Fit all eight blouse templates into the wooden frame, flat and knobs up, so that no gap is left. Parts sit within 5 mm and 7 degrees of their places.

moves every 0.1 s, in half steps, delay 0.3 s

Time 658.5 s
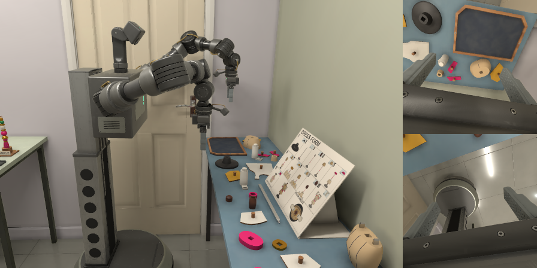C516 R504594536500600500499500400110e478518482 L541573665500600500501500600110e486496694

hold
B500500497
B500500488
B500500476
R499500496 B500500463
L499498494 B500500452
B500500442
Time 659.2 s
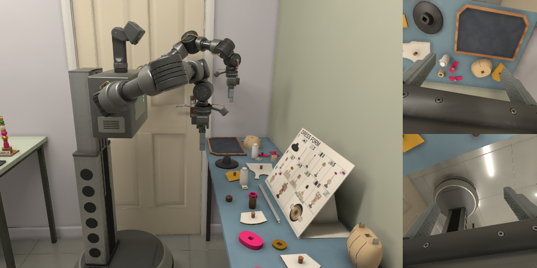C516 R503594535500600500497500400110e476518482 L542573663500600500503500600110e486496693

R498500498 L501498496 B500500433
L500500498 B500500427
B500500421
L498500498 B500500419
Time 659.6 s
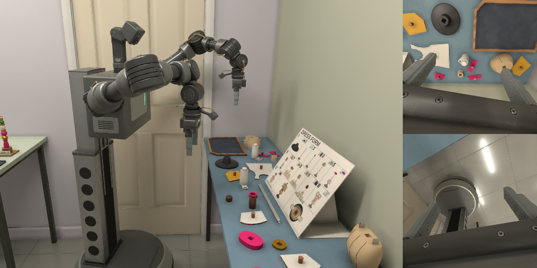C516 R491595519500600500483500401110e460518472 L549573640500600500517500599110e497496681

R498500500 B500500416
B500500418
B500500421
B500500425
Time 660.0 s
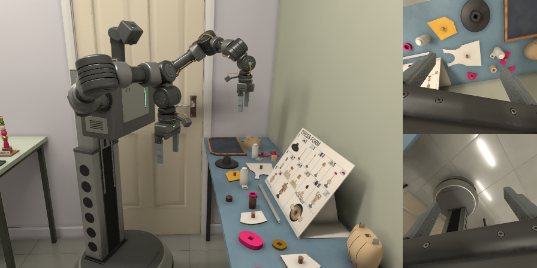C516 R473595502500600500464500407110e429518461 L553573609500600500536500593110e511497656

B500500431
B500500439
B500500448
R502498502 B500500460
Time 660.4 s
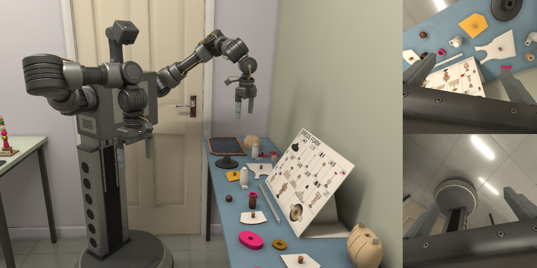C516 R444595486500600500442500419110e395518457 L548573570500600500558500581110e519497629

L501500504 B500500471
R504498503 B500500484
R504500503 L503500507 B502500493
B509500496
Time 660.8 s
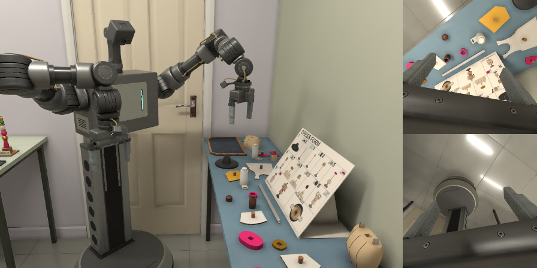C516 R427595480500600500431500427110e372518458 L542573548500600500569500573110e521497609

B519500493
B531500487
B541499482
B551499477
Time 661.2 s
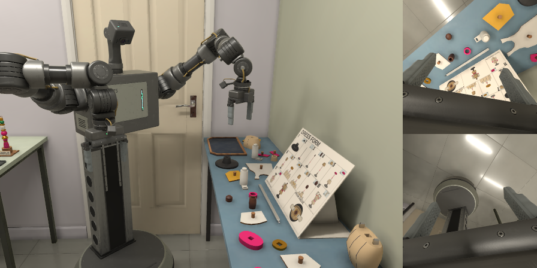C516 R425594479500600500429500429110e369518458 L542572545500600500571500571110e522496605

B558499475
L500500498 B565498473
B568498470
B571498469
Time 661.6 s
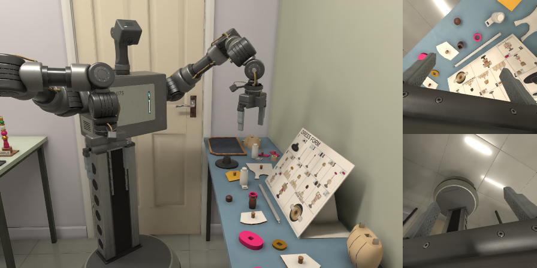C516 R431595464500600500426500433110e373518449 L551573524500600500574500567110e533496588

R499502496 B571498471
B569498470
B567498471
B562498474
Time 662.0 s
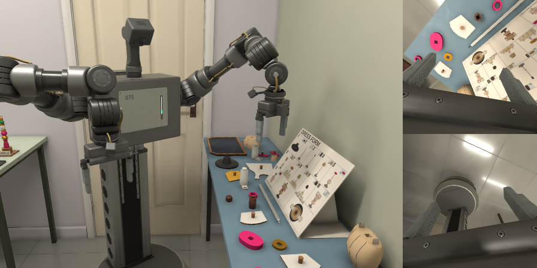C516 R438595441500600500420500439110e379518431 L563573490500600500580500560110e550497556

L498498502 B555499477
B546499481
B537499484
R499496506 L499496508 B527499488
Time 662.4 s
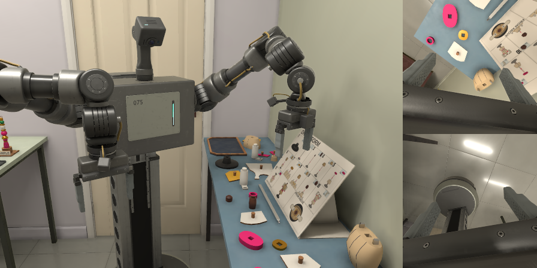C516 R443595418500600500416500446110e383518413 L571573457500600500584500554110e564497523

B515500495
hold
L499496508
hold
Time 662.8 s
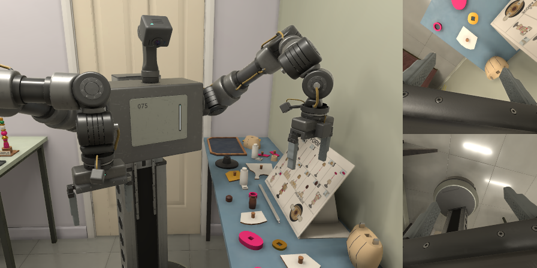C516 R445595406500600500414500450110e384518402 L574573439500600500587500550110e571496503

hold
hold
hold
hold
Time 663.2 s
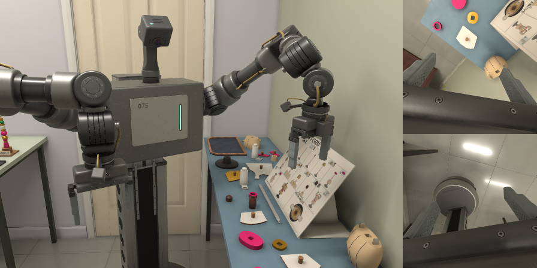C516 R445594406500600500414500450110e385518401 L575573440500600500586500550110e571496503

hold
L500510502500500500460
L500526498500500500460
L501552494500500500460
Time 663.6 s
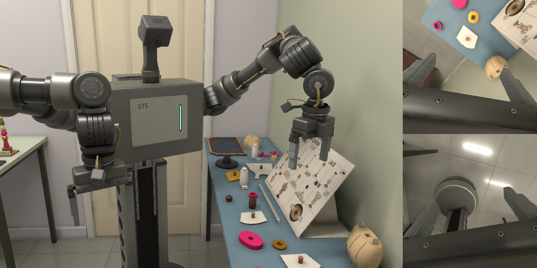C516 R445595406500600500414500450110e385518401 L575573439500600500587500550110e571496502

L503576492500498500460
L503602492500498500460
L504620490500498500469e530568477
L504630488e530578475
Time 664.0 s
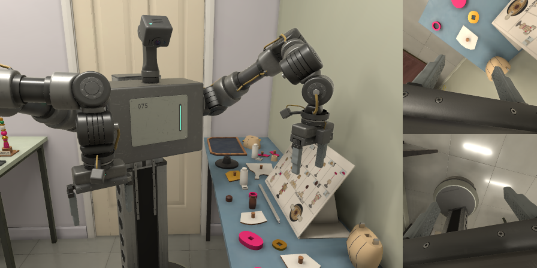C516 R445595406500600500414500450110e385518401 L575579439500600500587500550074e573499502

L504634488500498500500e532592475
L504632488
L504632490498498500500e525606474
L504624490498498500500
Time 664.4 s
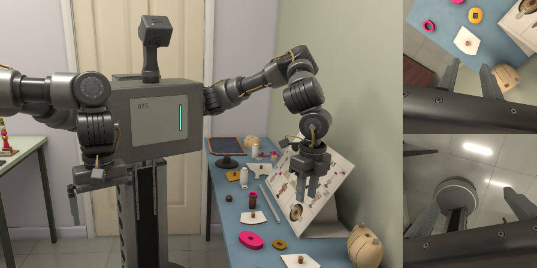C516 R445594406500600500414500450110e385518401 L575601437500600501586500551036e579511497

L503616492
L503596492e505582483
L501576494
L501552496
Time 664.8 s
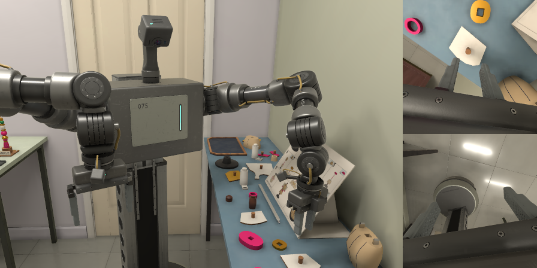C516 R445595406500600500414500450110e385518401 L576626435500600500585500552036e583530492

L500532498
L500514500
L500506500
L500500500500498500500
